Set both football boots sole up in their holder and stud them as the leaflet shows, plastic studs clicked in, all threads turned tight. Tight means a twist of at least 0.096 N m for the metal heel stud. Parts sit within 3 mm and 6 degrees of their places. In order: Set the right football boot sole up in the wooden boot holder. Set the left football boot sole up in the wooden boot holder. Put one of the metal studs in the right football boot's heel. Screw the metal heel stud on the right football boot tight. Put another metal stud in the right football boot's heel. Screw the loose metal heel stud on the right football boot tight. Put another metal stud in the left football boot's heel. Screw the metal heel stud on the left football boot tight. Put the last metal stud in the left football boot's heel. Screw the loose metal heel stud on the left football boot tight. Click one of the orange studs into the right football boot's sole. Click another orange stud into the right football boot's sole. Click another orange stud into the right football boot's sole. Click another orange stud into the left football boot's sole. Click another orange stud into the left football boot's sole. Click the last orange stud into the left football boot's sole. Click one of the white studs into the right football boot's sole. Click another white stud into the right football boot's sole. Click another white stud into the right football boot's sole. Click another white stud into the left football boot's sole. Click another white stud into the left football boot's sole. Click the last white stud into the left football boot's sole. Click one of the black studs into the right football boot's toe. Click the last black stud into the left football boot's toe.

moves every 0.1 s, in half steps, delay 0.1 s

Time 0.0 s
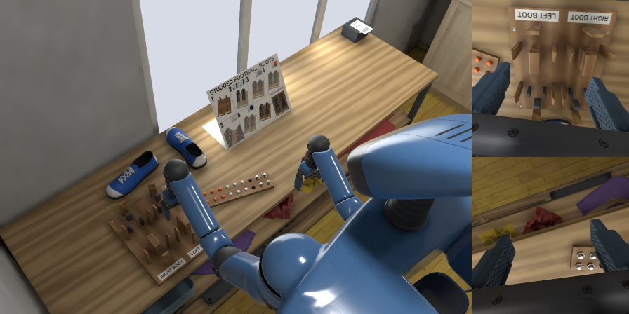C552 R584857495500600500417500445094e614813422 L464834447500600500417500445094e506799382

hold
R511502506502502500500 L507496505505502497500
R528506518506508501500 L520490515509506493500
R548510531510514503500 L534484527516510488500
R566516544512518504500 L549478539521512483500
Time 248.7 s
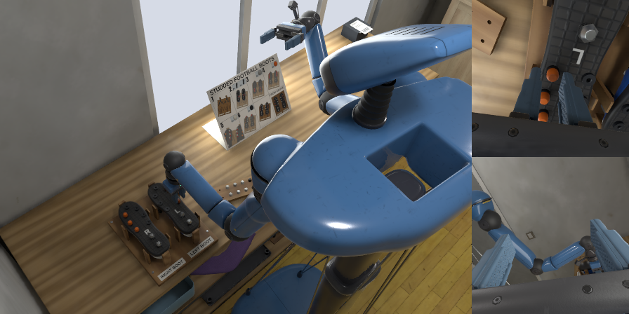C552 R541738556436487424424524560094e599786535 L458864479500600500427500432025e514818423

L563488527500514500500
L576504533500518498500
L585516539500520498500
L589526541500520500500
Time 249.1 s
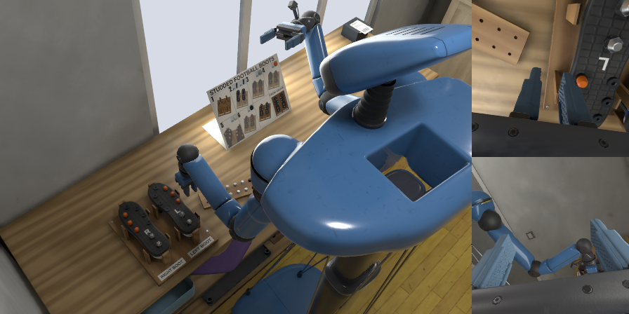C552 R541738556436487424424524560094e599786535 L471861485500600500420500440025e519819423

L591534542500522500500
L589538541500522498500
L589538541500520498500
L589538541502520500500
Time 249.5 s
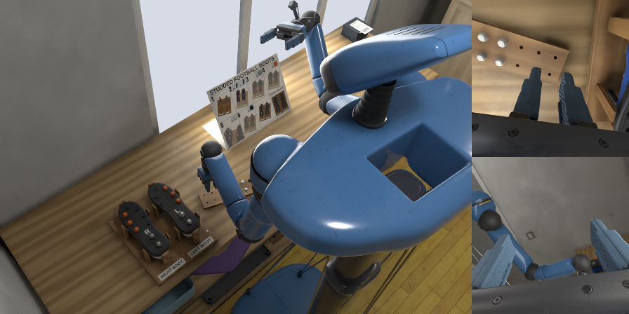C552 R541738556436487424424524560094e599786535 L491868494500600499411500454025e525820423

L589540541502520500500
L587540539500520498500
L583540538500520498500
L576542535500518498500
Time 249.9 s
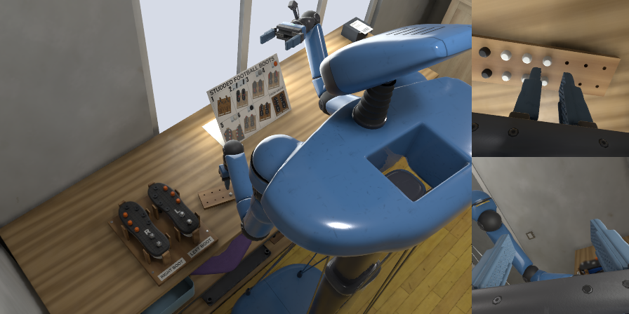C552 R541738556436487424424524560094e599786535 L511877503500600499405499468025e528820425

L558540529502514498500
L542536520502510500500
L523528511
L509520505500502498500
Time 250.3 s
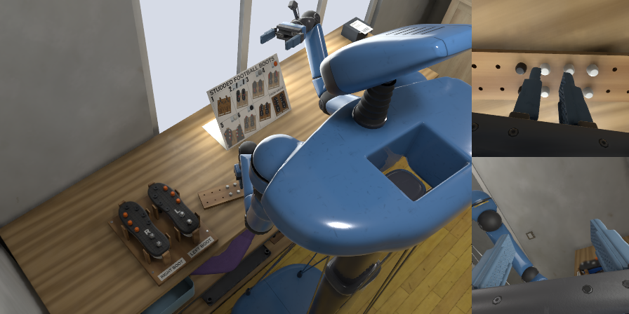C552 R541738556436487424424524560094e599786535 L525886509499600499402499479025e531819430

L504510501
L500502500
hold
hold
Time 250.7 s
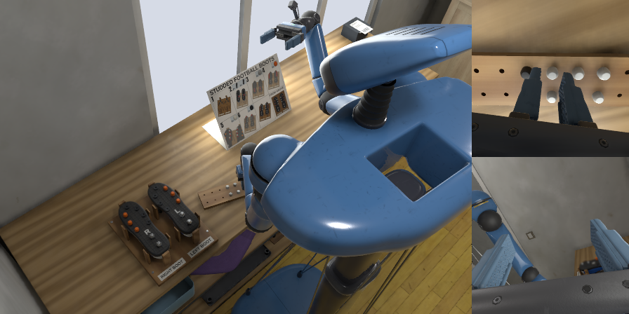C552 R541738556436487424424524560094e599786535 L526889510500600499402500480025e531818431

L498512500
L496524499
L496526499
L498522500
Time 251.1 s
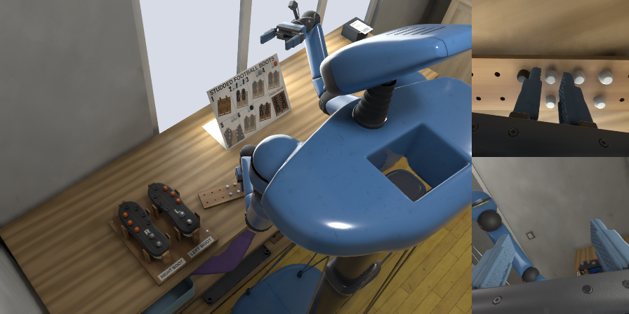C552 R541738556436487424424524560094e599786535 L525893510500600499402500479025e531818432

L500512500
hold
hold
L500500498500500500475
hold
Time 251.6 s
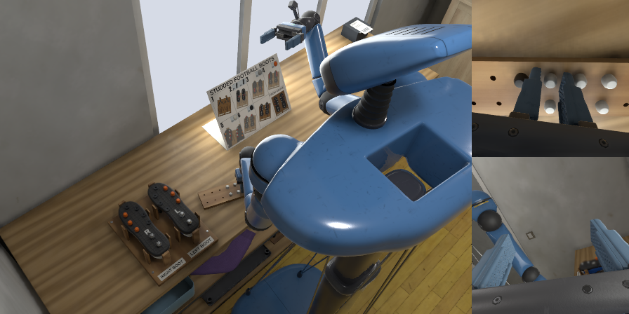C552 R541738556436487424424524560094e599786535 L525895510500600499402500479025e531818433

hold
L500498500
hold
hold
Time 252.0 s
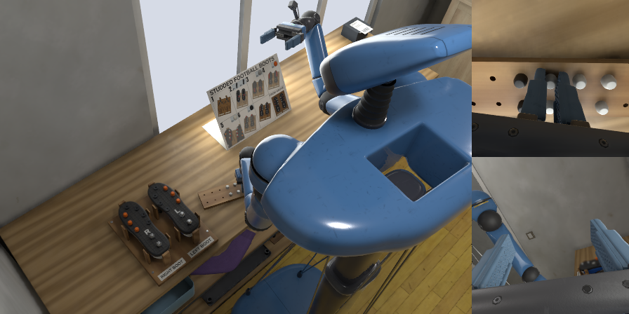C552 R541738556436487424424524560094e599786535 L525895510500600499402500479015e531818433

hold
L500492500
L498484500
L496474497
L490464497500498500500
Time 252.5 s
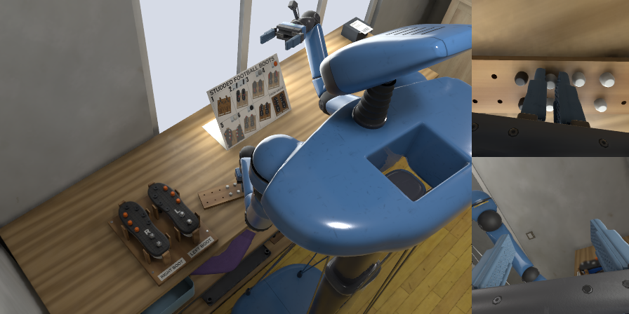C552 R541738556436487424424524560094e599786535 L525893510500600499402500479015e531818432

L477458493500494500500
L462454484500492500500
L445454478500488500500
L429456473500484502500
